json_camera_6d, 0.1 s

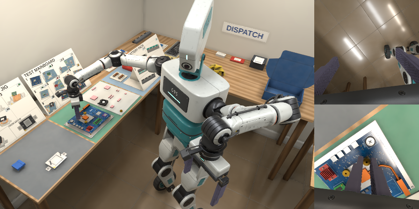R -489 72 1568, -6 77 64, -33 -62 71, 16. L 142 265 835, -5 77 64, -54 -56 63, 128. Base. Camera 1146, 5 -77 -64
{"right": {"position": [-0.489, 0.072, 1.568], "rotation": [-0.943, 0.165, -0.288, -0.327, -0.619, 0.714], "gripper": 0.016}, "left": {"position": [0.142, 0.265, 0.835], "rotation": [-0.842, 0.309, -0.442, -0.537, -0.563, 0.629], "gripper": 0.128}, "base": [0.000, 0.000, 0.000]}

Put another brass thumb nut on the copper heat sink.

{"right": {"position": [-0.489, 0.074, 1.570], "rotation": [-0.943, 0.165, -0.288, -0.327, -0.620, 0.714], "gripper": 0.000}, "left": {"position": [0.142, 0.265, 0.835], "rotation": [-0.842, 0.309, -0.442, -0.537, -0.562, 0.629], "gripper": 0.128}, "base": [0.000, 0.000, 0.000]}
